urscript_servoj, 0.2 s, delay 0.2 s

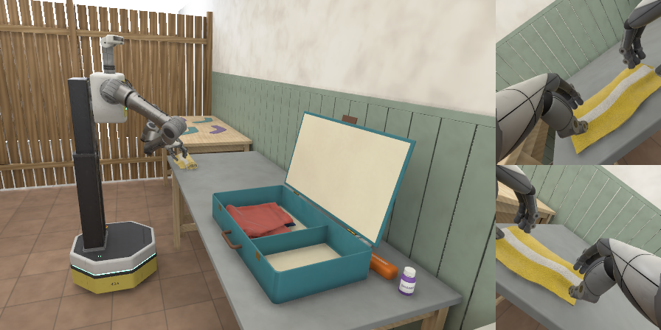R joints 55 42 -120 127 -27 -90 124, 447 -84 72, 37 11 -92, 91 14 38, 34, tips 14 26 134, 25 76 135, 7 76 135, -12 76 132. L joints 40 45 -103 126 -31 -86 110, 447 89 72, 37 -10 -92, -92 11 -38, 35, tips 14 -25 134, 25 -76 135, 7 -76 135, -12 -77 131. Torso joints 790. Base. Camera 185 -2140 685, 32 90 -30, 95 -32 5
servoj([0.9615, 0.7386, -2.0881, 2.2108, -0.4699, -1.5775, 2.1578]) # right
rq_move(171) # right
set_thumb([0.014, 0.026, 0.134]) # right
set_index([0.025, 0.076, 0.135]) # right
set_middle([0.007, 0.076, 0.135]) # right
set_ring([-0.012, 0.076, 0.132]) # right
servoj([0.7018, 0.7862, -1.8037, 2.2042, -0.5387, -1.4976, 1.9250]) # left
rq_move(170) # left
set_thumb([0.014, -0.025, 0.134]) # left
set_index([0.025, -0.076, 0.135]) # left
set_middle([0.007, -0.076, 0.135]) # left
set_ring([-0.012, -0.077, 0.131]) # left
set_torso([0.790])
set_base([0.000, 0.000, 0.0000])

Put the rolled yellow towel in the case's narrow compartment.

servoj([0.9721, 0.7448, -2.0792, 2.2371, -0.4373, -1.5811, 2.1497]) # right
set_thumb([0.015, 0.025, 0.134]) # right
set_middle([0.007, 0.077, 0.135]) # right
set_ring([-0.011, 0.076, 0.132]) # right
servoj([0.7133, 0.7915, -1.7948, 2.2336, -0.4936, -1.5075, 1.9032]) # left
rq_move(173) # left
set_thumb([0.014, -0.026, 0.134]) # left
set_middle([0.006, -0.076, 0.135]) # left
set_base([0.000, 0.000, 0.0001])
